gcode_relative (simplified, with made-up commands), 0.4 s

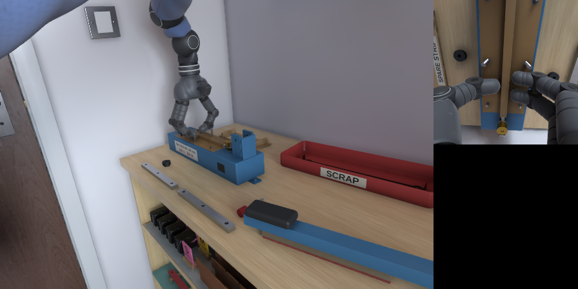R 719 133 72, 0 0 -100, -100 5 0, 16, tips 0 -20 159, 15 18 160, -15 18 161. Camera 263 -570 339, 56 75 -35, 77 -62 -10

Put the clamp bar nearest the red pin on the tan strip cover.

G91 G1 X-12.5 Y-18.0 Z33.3 A0.0 B0.0 C0.0 S18.8
M100 (thumb) 0.0 -1.8 -0.1
M100 (index) 0.0 1.9 0.1
M100 (middle) 0.0 1.8 0.0
